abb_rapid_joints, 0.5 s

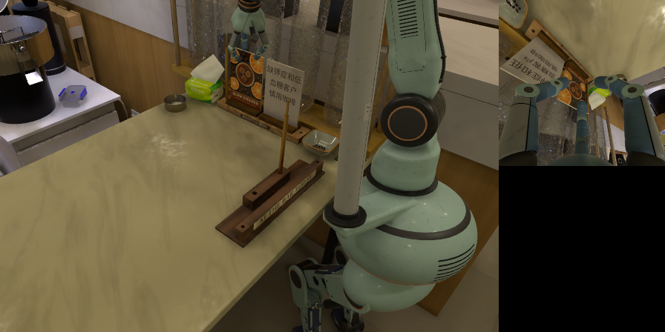R joints -31 7 101 -22 56 -3, 438 192 323, 27 -11 -96, 69 71 11, 45, tips 0 -30 146, 27 15 147, -26 15 147. Torso joints 237. Base. Camera -519 661 749, 69 -36 -63, -43 -90 3
MoveAbsJ [-31.1,6.7,101.1,-21.9,55.5,-3.4], vmax, fine, tool0;
g_MoveTo 44.8;
Set_thumb [0.0,-30.4,146.2];
Set_index [26.7,15.3,146.7];
Set_middle [-26.0,15.3,146.6];
Set_torso [237.1];
Set_base [0.0,0.0,0.0];

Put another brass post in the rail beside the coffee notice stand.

MoveAbsJ [-38.3,0.3,109.7,-25.8,57.4,-15.7], vmax, fine, tool0;
g_MoveTo 45.0;
Set_thumb [0.0,-30.5,146.2];
Set_index [26.8,15.3,146.7];
Set_middle [-25.5,14.9,146.5];
Set_base [-0.1,0.1,0.0];
